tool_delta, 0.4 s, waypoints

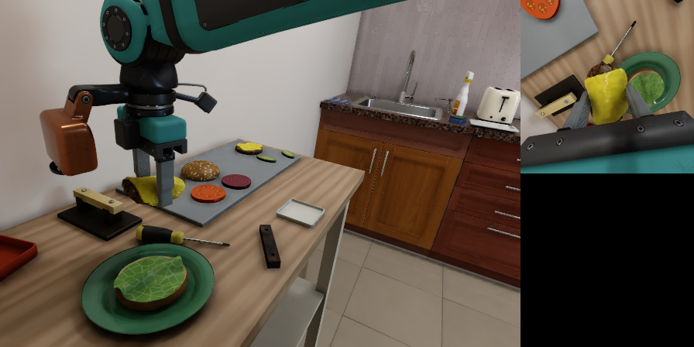R -144 226 436, 0 100 1, 72 0 -69, 53. Camera 331, 3 39 92, 100 -9 0

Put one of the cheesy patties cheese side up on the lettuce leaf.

R452573519499499499499
